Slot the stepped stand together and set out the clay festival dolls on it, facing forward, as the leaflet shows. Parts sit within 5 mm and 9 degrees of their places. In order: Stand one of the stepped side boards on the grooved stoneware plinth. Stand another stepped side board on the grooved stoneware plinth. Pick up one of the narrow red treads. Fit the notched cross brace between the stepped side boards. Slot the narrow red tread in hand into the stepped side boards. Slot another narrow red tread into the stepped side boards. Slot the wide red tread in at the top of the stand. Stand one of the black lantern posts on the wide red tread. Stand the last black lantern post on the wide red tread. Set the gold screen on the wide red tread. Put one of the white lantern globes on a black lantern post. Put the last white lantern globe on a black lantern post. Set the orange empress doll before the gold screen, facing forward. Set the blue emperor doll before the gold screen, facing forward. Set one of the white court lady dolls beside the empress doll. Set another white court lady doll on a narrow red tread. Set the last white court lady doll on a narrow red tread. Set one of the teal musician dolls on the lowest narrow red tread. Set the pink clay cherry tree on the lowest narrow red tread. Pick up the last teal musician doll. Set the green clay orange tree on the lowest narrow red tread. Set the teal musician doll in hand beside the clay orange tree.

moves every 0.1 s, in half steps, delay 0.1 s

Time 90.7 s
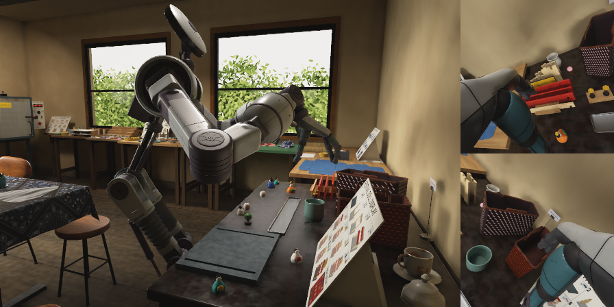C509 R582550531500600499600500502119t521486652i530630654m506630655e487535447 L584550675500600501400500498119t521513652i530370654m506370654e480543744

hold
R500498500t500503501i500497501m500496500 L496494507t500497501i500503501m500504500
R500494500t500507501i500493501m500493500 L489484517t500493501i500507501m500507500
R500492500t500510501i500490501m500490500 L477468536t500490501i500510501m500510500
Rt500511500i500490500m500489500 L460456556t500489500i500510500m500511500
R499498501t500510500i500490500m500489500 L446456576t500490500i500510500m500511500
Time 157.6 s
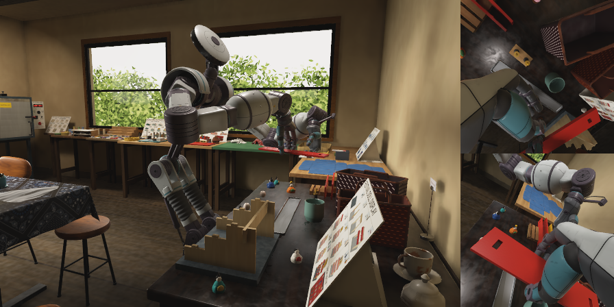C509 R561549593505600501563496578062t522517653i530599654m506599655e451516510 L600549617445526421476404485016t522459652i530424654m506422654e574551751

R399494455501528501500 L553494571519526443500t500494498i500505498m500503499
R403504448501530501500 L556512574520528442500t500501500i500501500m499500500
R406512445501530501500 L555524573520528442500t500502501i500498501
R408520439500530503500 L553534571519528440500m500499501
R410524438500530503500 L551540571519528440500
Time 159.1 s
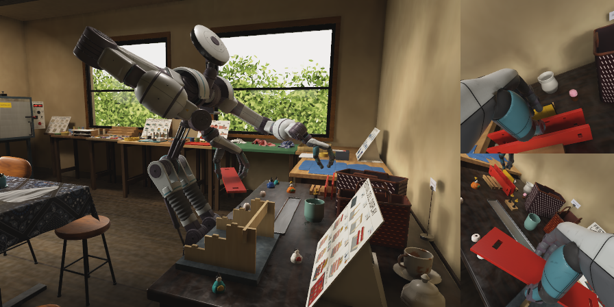C509 R497573542503600500600497507062t522517653i530599654m506599655e378453528 L638586672525595482407529522017t521461653i530423655m506423655e560535796

R445560422499530501500e465526516 L515552528509518464500
R449562420499530501500e463544515 L507536518505512477500
R458562420499530501500 L503518508
R465566419499530501500
R476566421499528501500
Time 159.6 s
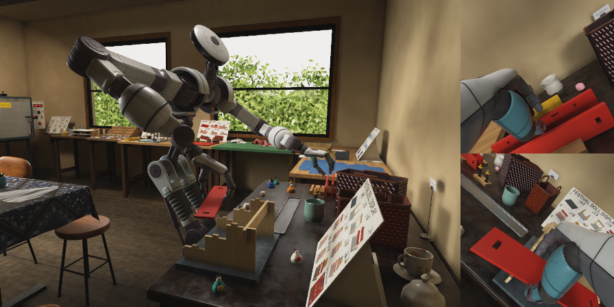C509 R485589521502600500598498480062t522517653i530599654m506599655e370463531 L641594677541590484416544532017t521461653i530423655m506423655e555538800

R487562427500526500500
R498548445499520501500
R502530463499514501500
R503512483
hold
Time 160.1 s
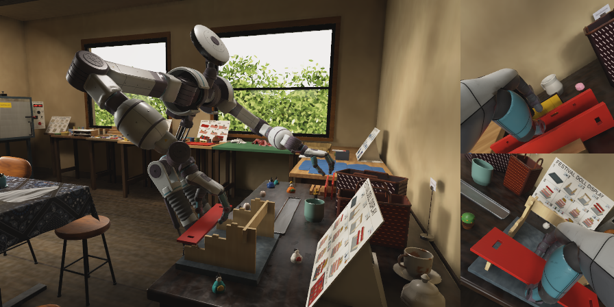C509 R483600508501600500594499465062t522517653i530599654m506599655e371473528 L641594676541590484416544532017t521461653i530423655m506423655e555538800

L500500500
hold
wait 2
R501498499t500517497i499490499
hold
hold
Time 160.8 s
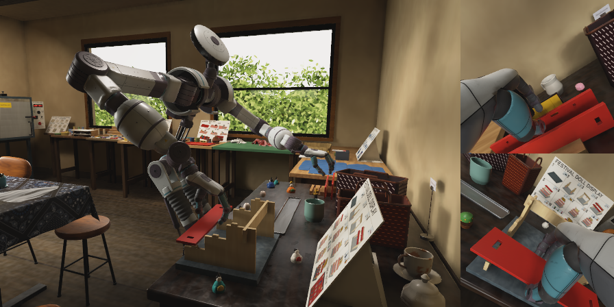C509 R483600508501600500594499465062t522517653i530599654m506599655e371473529 L641594676541590484416544532017t521461653i530423655m506423655e555538800

R499500499
hold
R500500500
R503502500497500500500 L500508500501500499500
R507508498494500500500 L501522501
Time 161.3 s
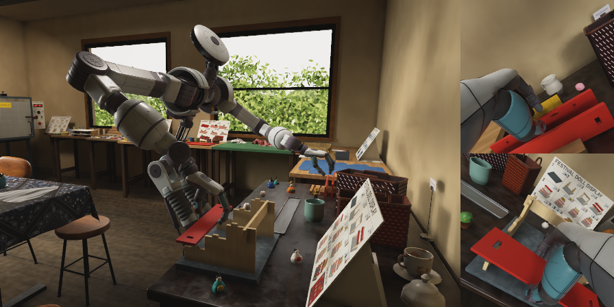C509 R483600508501600500594499465062t521517653i529599654m506599655e371474529 L641594676541590484416544532017t521461653i530423655m506423655e555538799

R511512497493500499500 L500536503
R511514497493498499500 L500542503500500497500e494514494
R511514497493498499500 L501542501
R508516497 L500538500
R507516498e503520497 L501534501
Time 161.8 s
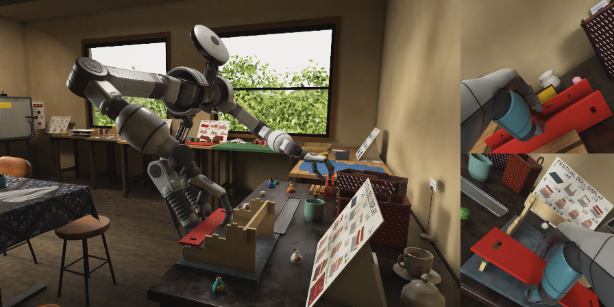C509 R486604507502600494594496466062t521517653i529599654m506599655e371480528 L641604677542589485417545532017t521461653i530423655m506423655e553542798

R503514500 L500530500
R501510499 L500522500t500497500i500504500m500504500
R500510500 L500512500t500496500i500506500m500505500
R500508500 Lt500496500i500506500m500505500
R500508500 Lt500496500i500506500m500505500
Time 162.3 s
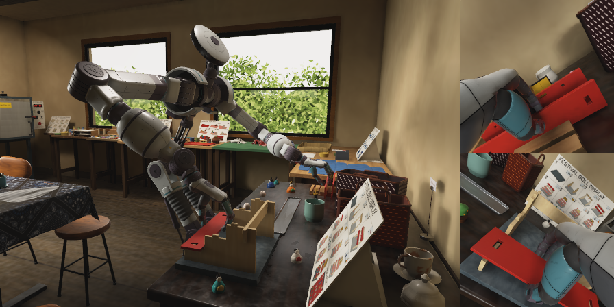C509 R487607507502600494594496466062t521517653i529599654m506599655e372483527 L641609677542589485417545532010t522458653i530428655m506428655e552545797

R500506500 Lt500496500i500506500m500505500
Lt500498499i500503499m500501499
Lt501492497i500506497m500502498
Lt501485495i500509496m500503498
Lt501484495i500510496m500504498
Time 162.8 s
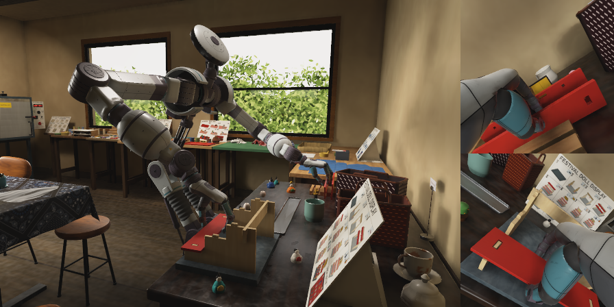C509 R487608507502600494594496466062t521517653i529599654m506599655e372483527 L641609677542589485416545532005t522456653i530432655m506430654e552545797

Lm500505498
Li499510496
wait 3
Rt500513499i500492500m501494499 L500488500
Rt500504500i500497500m500498500 L500474500
Rt500499500i500501500m500501500 L501462499
L500456500
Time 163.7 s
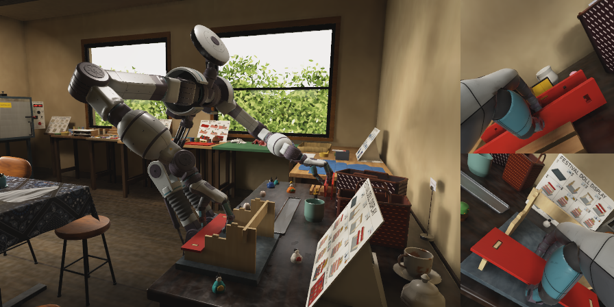C509 R487608507502600494594496466064t521516653i530600655m506600655e372483527 L641605677542589485417545532004t522456653i530432654m505431654e553543798

Ri500501500m500501500 L500436500e513466513
Rt500499500i500501500m500501500 L499414499t502484495e517454517
Rt500497500i500503500m500503500 L497394494497498506500
Rt500493500i500506500m500506500 L490392485496494516500
Ri500506500 L481400465491486533500
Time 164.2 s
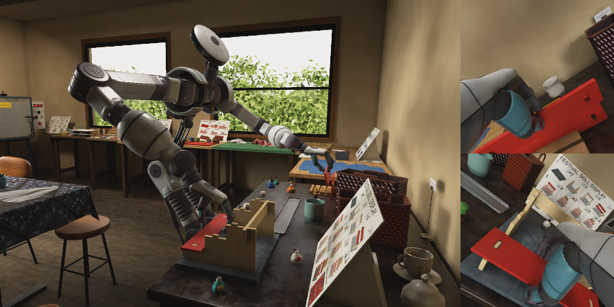C509 R487608507502600494594496466069t521513653i530603655m506603655e372483527 L641585676540590484415543530003t521456653i530432654m505432654e557533800

R500498500t500496500i500503500 L469414445485478547500e553480451
R500484500i500501500 L461426431483474555500e560490433
R500464503 L456432424481472560500e560498421
R506440511500496500500t501497500i500503500m500504499 L451440422483472561500e555506414
R515422522500490500500 L449444423483474561500e549508412
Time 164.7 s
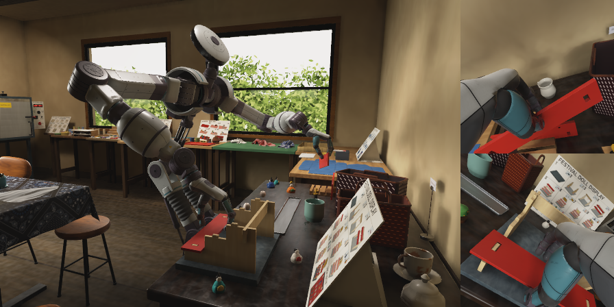C509 R487603507502600494594496466079t521508653i530607655m505607655e370479528 L630566660503596473400505507003t521455653i530432654m505431654e571531784

R535418539501480501500 L448452422481474560500e542514410
R552422553501472501500 L448458419481472560500e537518410
R565426563503468500500 L448462416483472561500e531522410
R566428567503468500500 L448466416483472561500e523526413
R565432568503466500500 L442472416481472560500e513532418
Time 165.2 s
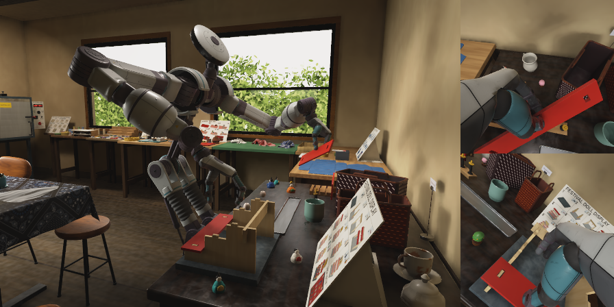C509 R500581521503600495599496490084t522506653i530610655m505611654e376466526 L614553636461578450415449486003t521455653i530432654m505431654e579536763

R566434570503466500500 L441478415481474560500
R569434570503466500500e534512477 L438486415481474560500
R570436568503468500500 L438494415483472558500
R572438570503468500500 L438504415481472557500
R570440571501466501500 L439516416481474557500
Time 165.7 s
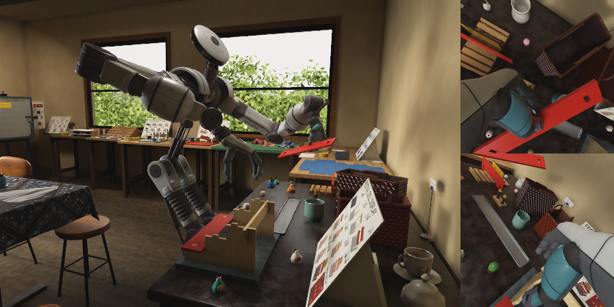C509 R515565538504600497599497517084t522506653i530610655m505611654e385469520 L599548615446546430452414481003t521455653i530432654m505431654e577549744

R570440571501466501500 L444530426481476554500
R572442572503468500500 L455536440484478546500
R573446574503468500500 L467534460488484533500
R573448574501466501500 L481522476492490520500
R575450575501466501500 L491512489496494510500
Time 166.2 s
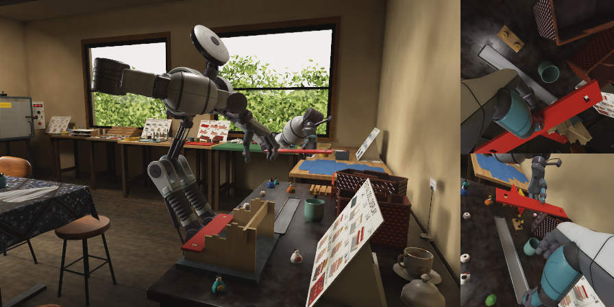C509 R534550557504600499589497545084t522506653i530610655m505611654e405484511 L587554599448513415492401489003t521455653i530432654m505431654e567565736

R576452577501468501500 L497504497
R578458578501468501500e631558477
R578462578501468501500
R579468579501468501500 L501500501
R581480581501468501500
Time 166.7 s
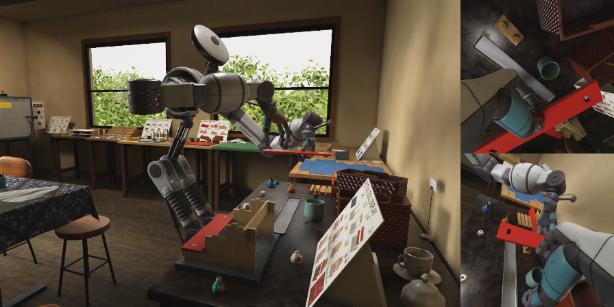C509 R553539577502600500572498569084t522506653i530610655m505611654e440499506 L586554598450511414495401490003t521455653i530432654m505431654e566565736

R578498578500468500500e640542513
R572512572500470500500e626534519
R553516554500478500500
R533516535500486500500
R513508515501494499500
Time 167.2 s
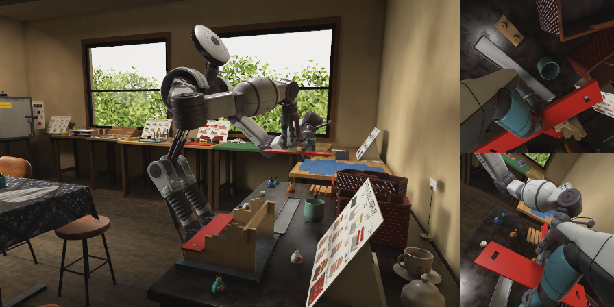C509 R571540595501600501553499585084t522506653i530610655m505611654e468508511 L587555598450511414495401490003t521455653i530432654m505431654e566565736

hold
R499500499
R500500500500500500500
hold
R500502500
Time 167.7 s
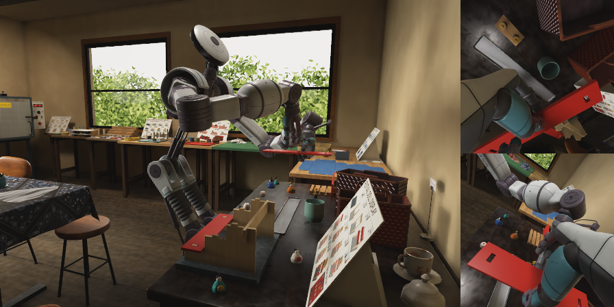C509 R572540596501600502551498586084t522506653i530610655m505611654e469508511 L587554598450511414494401490003t521455653i530432654m505431654e566565736

R499514499497498497500
R497528497496496496500t500503500i500498500m500498500
R497538500t500504500i500499500m500499500
R500542500499498499500t500509500i500496500m500498500
R500538500499500499500t500501500i500498500m500498500
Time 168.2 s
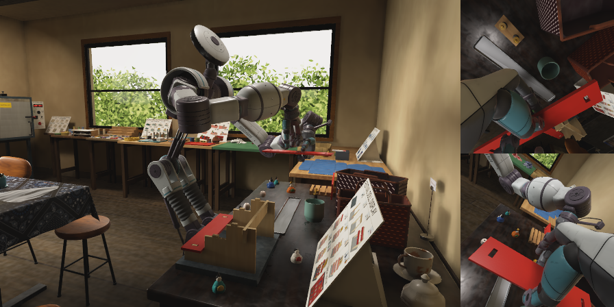C509 R571546596503600500549499587081t522508653i530609655m505610654e468511511 L587554598450511414494401490003t521455653i530432654m505431654e566565736

R500530500i500499500
R500518500
hold
hold
Rt500503500i500498500m500498500
